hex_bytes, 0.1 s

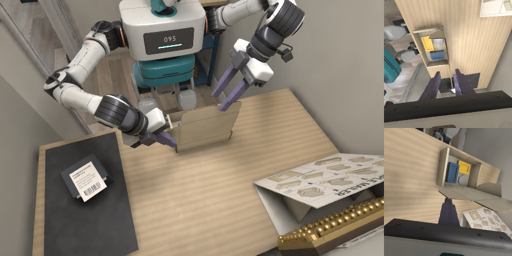R -31 591 322, 50 85 17, 80 -53 27, 0. L 112 460 403, -40 91 -13, 31 0 -95, 48. Base. Camera 751, 5 84 54, 100 -6 0

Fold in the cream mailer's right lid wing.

800800800800800800FFF8038078E78047FC812CDD800800800
